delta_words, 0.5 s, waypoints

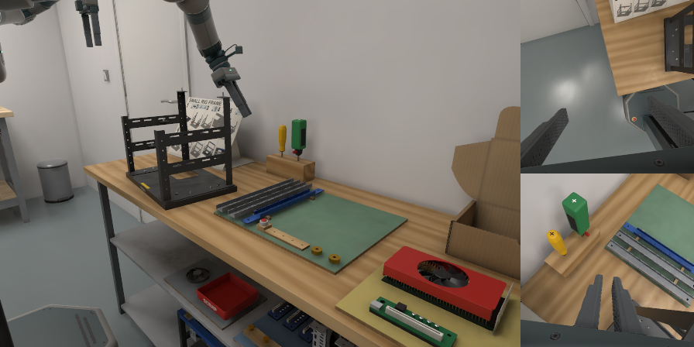R -50 162 1175, 48 87 -14, -28 0 -96, 16. L -700 -87 1495, 0 100 0, 63 0 -78, 128. Base. Camera 1219, 0 31 95, 100 0 0

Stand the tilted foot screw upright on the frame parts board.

R left 71 down 93 near 23 tipnear 3 cw 37 tipright 4 L right 0 B500500500
